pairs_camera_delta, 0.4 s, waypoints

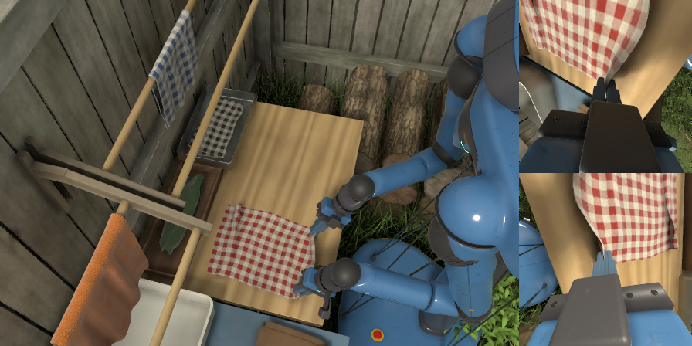R 171 177 1516, -52 61 61, -85 -45 -27, 2. L 117 338 1418, -46 38 81, 85 45 27, 7. Base. Camera 1423, -5 -53 -85

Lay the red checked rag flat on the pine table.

R: position x=+28 y=+13 z=+5 rotation rx=-0.7 ry=+3.4 rz=-2.0 grip=-2 | L: position x=+28 y=+12 z=+5 rotation rx=-1.1 ry=+3.3 rz=-2.0 grip=-2 | base forward=+0 left=+0 turn_left=+0.0
